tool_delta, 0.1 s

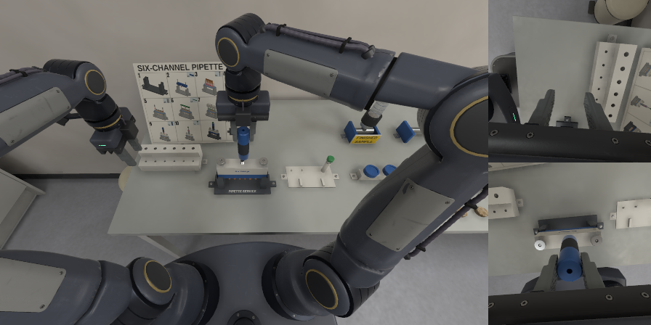R -2 375 342, 0 100 0, 100 0 1, 31. L -305 431 324, 0 100 0, -1 0 100, 42. Base. Head -6 55. Camera 1408, 0 82 57, 100 0 0

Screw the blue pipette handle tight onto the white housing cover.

R494496507501500499494 L500500500500500500501 B500500500 E500500
